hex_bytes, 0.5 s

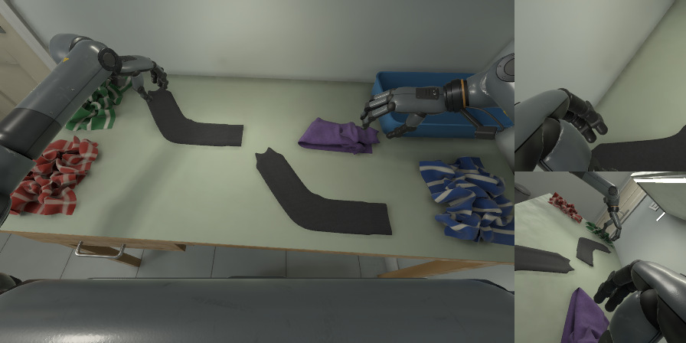R 298 443 376, -24 97 9, -91 -26 32, 52, tips 17 12 123, 27 81 125, 6 81 124, -16 81 121. L -307 489 561, 6 100 8, -50 10 -86, 43, tips 17 -17 123, 26 -76 125, 6 -77 124, -15 -77 121. Base. Head 0 60. Camera 1370, 0 87 50, 100 0 0

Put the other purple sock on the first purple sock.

796A4E92A8E97FD81A3B38007787FF80E8897FF8008887FF7F58957FB8008008008008008008BA800800800800800800800800800800800800800800800800800
